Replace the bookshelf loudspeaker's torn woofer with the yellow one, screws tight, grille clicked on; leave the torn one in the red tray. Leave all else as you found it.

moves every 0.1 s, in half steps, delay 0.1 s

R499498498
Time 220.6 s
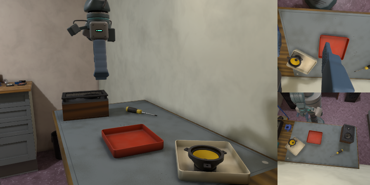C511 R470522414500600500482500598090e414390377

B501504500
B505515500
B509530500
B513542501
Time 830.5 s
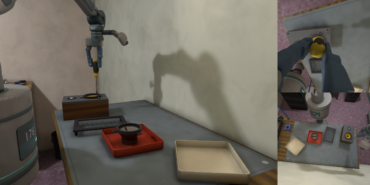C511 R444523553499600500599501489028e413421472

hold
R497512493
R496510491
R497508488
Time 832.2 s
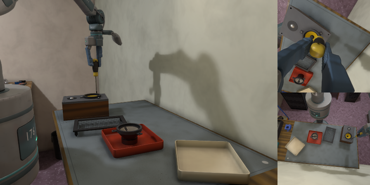C511 R443522555500600500583500555028e412422473

R484496502501386502500
R484496498501386502500
R483498496501384502500
R484498491501384502500
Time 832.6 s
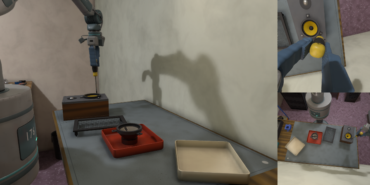C511 R440522557500600500500500600028e411421473

R485496489500386500500
R488496485500386500500
R491498484500384500500
R493498483501384502500
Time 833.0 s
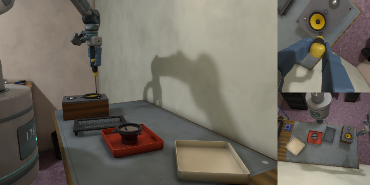C511 R437522555500600500431500572028e410419472

R498496484500386500500
R502496482500386500500
R502498484500386500500
R505498485499384498500
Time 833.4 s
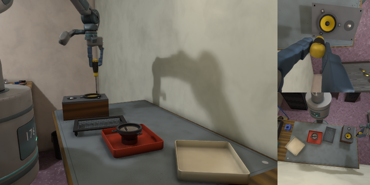C511 R437522552499600501402499481028e409417470

R507498486499384498500
R511496489499386498500
R512496491500386500500
R511498496502394499500
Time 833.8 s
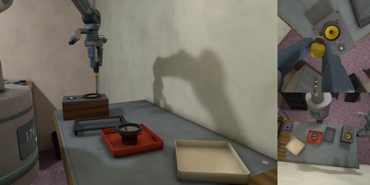C511 R439522549500600500452500412028e410416469

R507504495501440497500
R500508496501490497500
hold
R499504498499504498500
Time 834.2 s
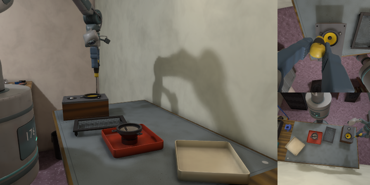C511 R440523549500600500497500400028e411417469

hold
hold
R493510498502548499500
R487514499500592500500
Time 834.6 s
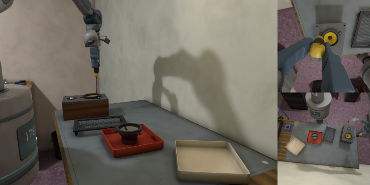C511 R440523549500600500495500400028e411417469

R484516502499608498500
R485516506500608500500
R488516507500608500500
R490516508501602502500
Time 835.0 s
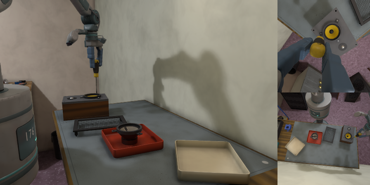C511 R437523550501600500429500430028e410417470

R495516504503564501500
R497516499503522501500
hold
hold
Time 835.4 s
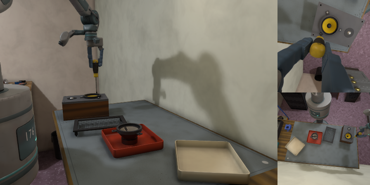C511 R436523551500600500404500470028e409418471

R499516503500546500500
R498516507502592499500
R498516507502608499500
R501516508502608499500
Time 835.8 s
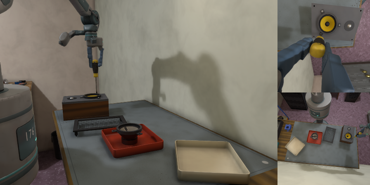C511 R436523553500600499400500503028e409419472

R505516507502608499500
R505516507502602499500
R503516501502564499500
hold
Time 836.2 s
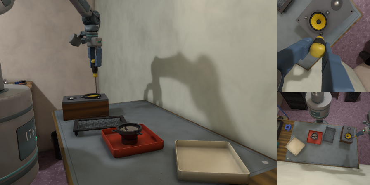C511 R437523555500600500432500574028e410421473

R498516494502504499500
hold
R499516496500510500500
R504516500500546500500
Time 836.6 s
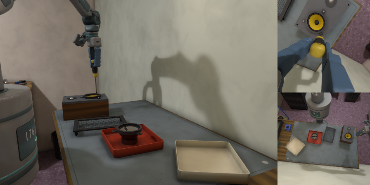C511 R437523555500600500439500580028e410421473

R507516502500586500500
R511516500502606499500
R510516498502610499500
R511516496502610499500
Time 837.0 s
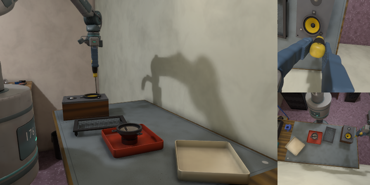C511 R439523557500600499488500599028e411423474

R509516494501602497500
R504516494501566497500
R496496500500474500500
R494496500500456500500
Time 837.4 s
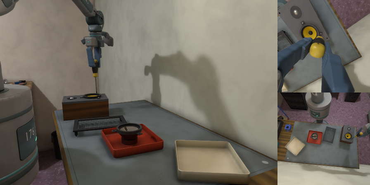C511 R441523556500600500550500587028e412423474

hold
R498498494
hold
R499502496
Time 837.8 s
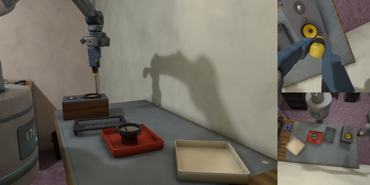C511 R441523557500600499534501594028e412423474

R499510496502500499500
R498516494502506499500
R500518496502522499500
R503520497500536500500
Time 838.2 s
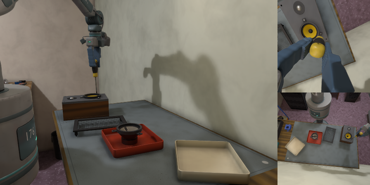C511 R441523556500600500535500594028e412422473

R502518495500542500500
R502518495502538499500
R500518494502528499500
R500518496502520499500
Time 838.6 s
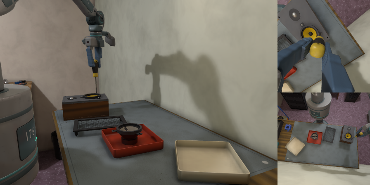C511 R442523556500600500559500580028e412423473

R499518496502518499500
R499518496500518500500
R499518496502518499500
R499518496502516499500
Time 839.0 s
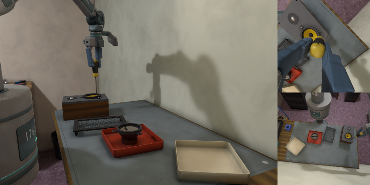C511 R442523556500600500567500574028e413423474

R499518496502512499500
R499518496
hold
hold
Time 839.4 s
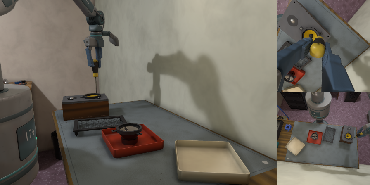C511 R442523556500600500572500569028e413423473

R497512497502498499500
R497504497502494499500
R497492497502494499500
R497482497
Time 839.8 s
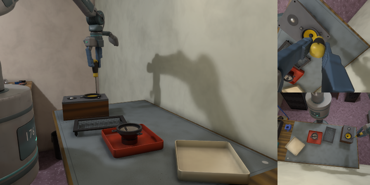C511 R442523556500600500570500571028e413422473

hold
hold
R499494496
hold
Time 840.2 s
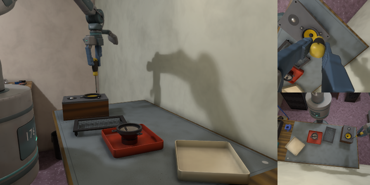C511 R442521556500600501570499572028e412421472

R499496496500498500500
hold
R499490498
R503478497499500498500
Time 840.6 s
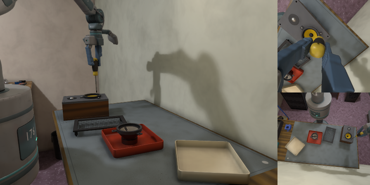C511 R442521556500600501569500572028e412421472

R514472492496498495500
R532474487491498488500
R554486483486496482500
R573500478480492476500
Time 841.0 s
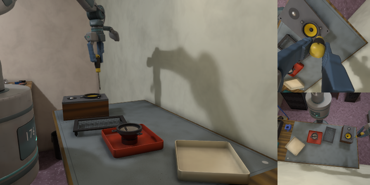C511 R448516554506600496568499573028e412421472

R588512472475490469500
R596524471473490465500
R598532470475492465500
R598538470475492465500
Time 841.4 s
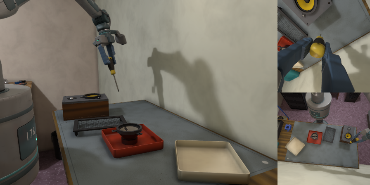C511 R467520549528594479563498578028e416429477

R591544470475490465500
R584554473477490468500
R575562477480492471500
R565572480481492475500
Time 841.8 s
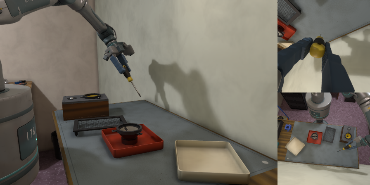C511 R487531543550580466557498582028e420442483

R554576483485494478500
R542578486489494483500
R528572489493496488500
R518562491494496491500
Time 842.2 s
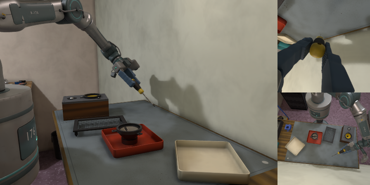C511 R499548541562568461554499584028e424459488

R510548494496498495500
R503534497
R499520496
R499506496
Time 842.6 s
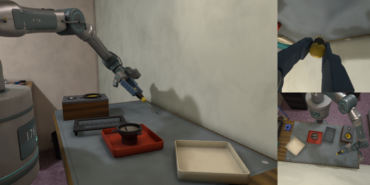C511 R501558540564565459553500585028e425471489

hold
hold
hold
R495502498
R491510499503500501500
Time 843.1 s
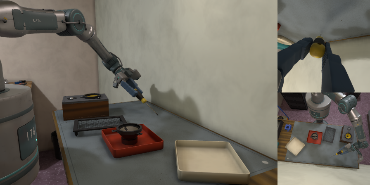C511 R501559540564565460553500585028e425471489

R487518501504500505500
R486522503505500507500
R481534506507500512500
R481540506509500516500
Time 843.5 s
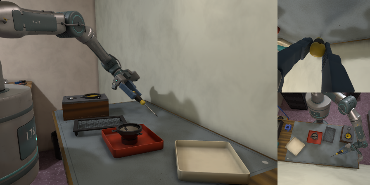C511 R499563541563567461553499585029e425473490

R481540506509500518500
R483542505511500517500
R484542504511500517500
R486542503511502517500
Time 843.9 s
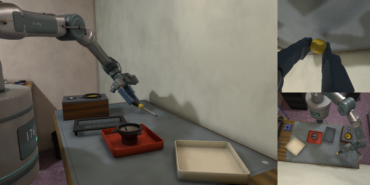C511 R495572543557575465553500585029e425476490

R488538503510502515500
R490532502510500513500
R492528501509500512500
R493522498
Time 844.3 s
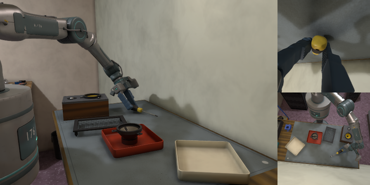C511 R493578545551580468553500585029e426479490

R495516498505500507500
R495510498
hold
hold
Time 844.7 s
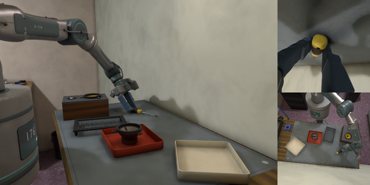C511 R493582545549582470553500585028e427481490

hold
R499496496500500500500
hold
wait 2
R497498497500500500519
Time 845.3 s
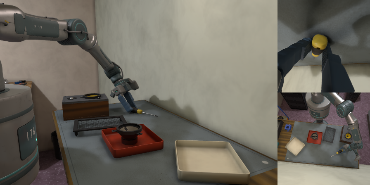C511 R493582545549582470553500585028e427481490

R497500497501502502500
R497500497503502503500
R497500497
hold
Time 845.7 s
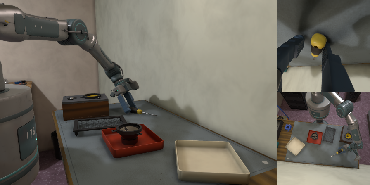C511 R493582545548583470553500585048e427481489

R497500499
R497496499
R498490501
R499478503
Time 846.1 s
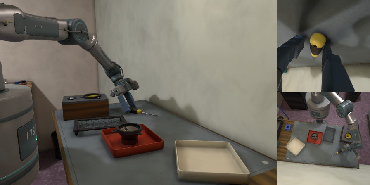C511 R493582545547583470553500585048e427481489

R497458503
R496448501
R494448502
R496458501
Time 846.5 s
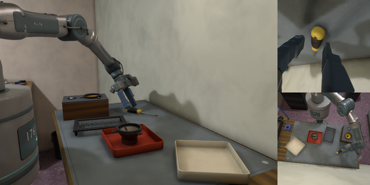C511 R493575546548583471553499585048e427475489

R497476499
hold
hold
hold
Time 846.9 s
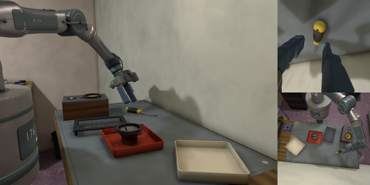C511 R492570547547583471553499585048e426472489

R487484488508506510476
R475470480519512520500
R467454472527520526500
R461450466531526531500
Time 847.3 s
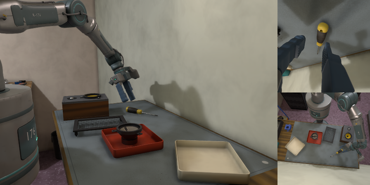C511 R489566544538589476558497581038e428463487

R456450466536530531500
R454454465538536530500
R453464463537540528500
R455472462536544526500
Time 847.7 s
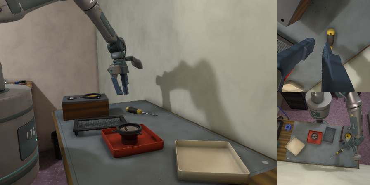C511 R480557537514599496577492563024e431439476

R454480460534546521500
R453486456532544515500
R448488450528538506500
R444488440524530495500
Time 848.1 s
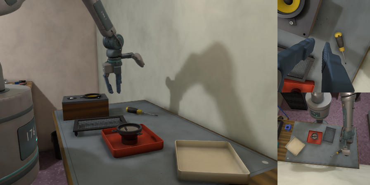C511 R470554528503598519594491532023e431422464

R439488432517518484500
R435492429515508477500
R433498428513502473500
R432502426510502470500
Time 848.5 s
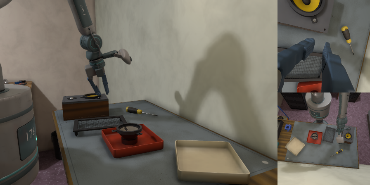C511 R458552516517594531595477519024e422409456

R436504424507506469500
R439506427506512467500
R442508430504518466500
R446510433500522463500
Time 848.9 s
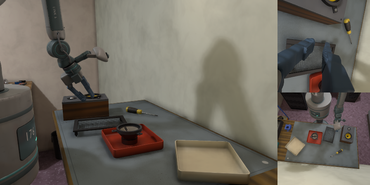C511 R442554498543583536587451510024e410406458

R450518438496518458500
R452526439492514452500
R456532442489510446500
R460536449489504444500
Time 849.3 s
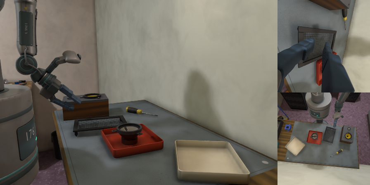C511 R431558485572565526567425501023e388419475

R470540458489500451500
R479542468491498461500
R491542478494498474500
R499538487499500486500
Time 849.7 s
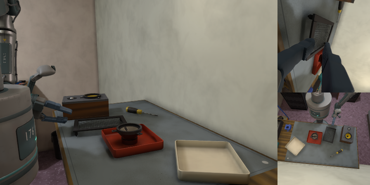C511 R426566478589540523540409507024e360450489

R507534495500500494500
R508528499
R505514502
R502504499
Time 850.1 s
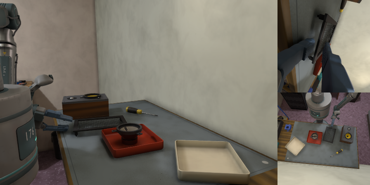C511 R427574476591534523533406508024e357464492

hold
R499498498
hold
hold
